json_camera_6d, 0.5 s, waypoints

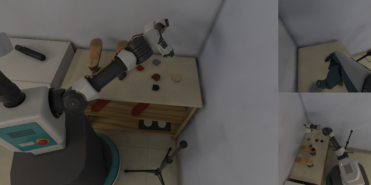R 187 -274 1092, 15 12 98, 73 66 -20, 47, tips 15 5 124, 15 89 126, 6 43 74, -10 40 66, -21 39 60. Base. Camera 922, 3 -55 -84
{"arm": {"position": [0.187, -0.274, 1.092], "rotation": [0.669, -0.743, -0.012, 0.727, 0.658, -0.197], "gripper": 0.047, "thumb": [0.015, 0.005, 0.124], "index": [0.015, 0.089, 0.126], "middle": [0.006, 0.043, 0.074], "ring": [-0.010, 0.040, 0.066], "little": [-0.021, 0.039, 0.060]}, "base": [0.000, 0.000, 0.000]}

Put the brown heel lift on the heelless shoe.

{"arm": {"position": [0.125, -0.128, 1.136], "rotation": [0.521, -0.711, 0.473, 0.853, 0.446, -0.271], "gripper": 0.046, "thumb": [0.015, 0.004, 0.125], "index": [0.015, 0.089, 0.126], "middle": [0.007, 0.044, 0.075], "ring": [-0.010, 0.040, 0.067], "little": [-0.021, 0.039, 0.060]}, "base": [0.000, 0.000, 0.000]}
